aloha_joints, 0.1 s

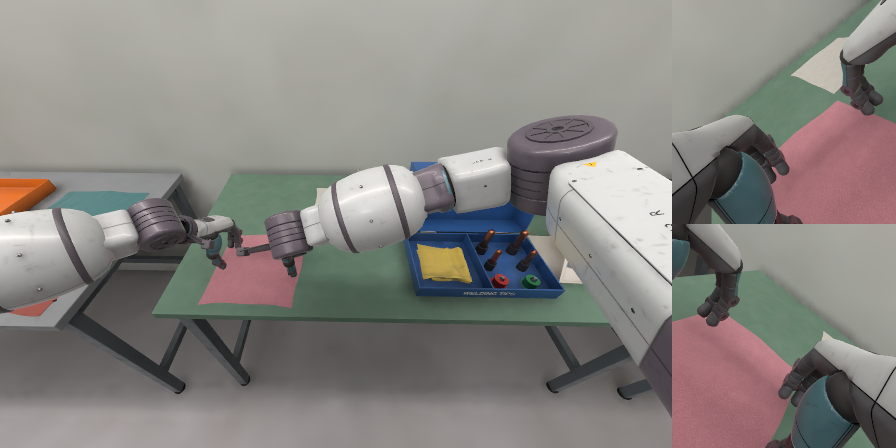R joints 110 17 -112 108 -139 72 -80, 652 124 62, -1 -1 -100, 99 11 -1, 55, tips 21 20 153, 30 95 154, 6 96 154. L joints 88 69 -85 115 47 -49 48, 672 313 70, 0 0 -100, -98 21 0, 54, tips 21 -21 153, 30 -95 155, 5 -95 154. Torso joints 478. Base. Head 0 44. Camera 199 0 644, 72 0 -69, 0 -100 0
[1.531, 1.211, -1.475, 2.004, 0.816, -0.849, 0.832, 0.46, 0.021, -0.021, 0.153, 0.030, -0.095, 0.155, 0.005, -0.095, 0.154, 1.927, 0.297, -1.955, 1.878, -2.421, 1.255, -1.396, 0.47, 0.021, 0.020, 0.153, 0.030, 0.095, 0.154, 0.006, 0.096, 0.154, 0.478, 0.000, 0.000, 0.000, 0.000, 0.767]

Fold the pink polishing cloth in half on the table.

[1.501, 1.224, -1.471, 1.984, 0.771, -0.835, 0.870, 0.46, 0.021, -0.021, 0.153, 0.030, -0.096, 0.155, 0.005, -0.095, 0.154, 1.907, 0.257, -1.953, 1.832, -2.434, 1.254, -1.386, 0.47, 0.022, 0.020, 0.153, 0.030, 0.096, 0.154, 0.006, 0.096, 0.154, 0.478, 0.000, 0.000, 0.000, -0.001, 0.767]
